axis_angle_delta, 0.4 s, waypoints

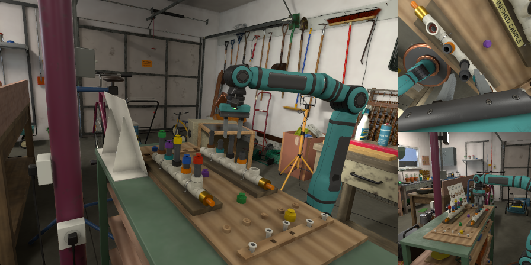R 511 -141 171, 0 0 -100, 86 -51 0, 42. Camera 1126 525 376, -55 -80 -22, -83 55 6

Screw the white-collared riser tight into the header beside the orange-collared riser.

position: 1.6 -5.8 3.3; rotation: 0.00 0.01 1.00 19.5; gripper: 4.1
